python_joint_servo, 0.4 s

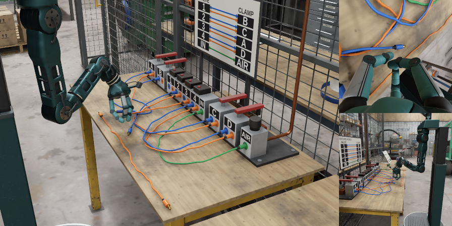R joints -32 -5 126 -25 -94 163, 353 35 869, 0 -55 -84, -86 -42 27, 9, tips 0 -14 153, -10 -6 134, -12 7 153. Torso joints 687. Base. Camera -87 -1374 1605, 37 82 -44, 91 -42 -2
arm.servo_j([-0.554, -0.085, 2.192, -0.430, -1.649, 2.853])
arm.gripper.move(0.009)
arm.move_thumb(0.000, -0.014, 0.153)
arm.move_index(-0.010, -0.006, 0.134)
arm.move_middle(-0.012, 0.007, 0.153)
torso.move(0.687)
base.move(0.000, 0.000, 0.000)

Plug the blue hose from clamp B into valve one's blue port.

arm.servo_j([-0.482, -0.043, 2.142, -0.402, -1.681, 2.852])
arm.move_index(-0.010, -0.006, 0.135)
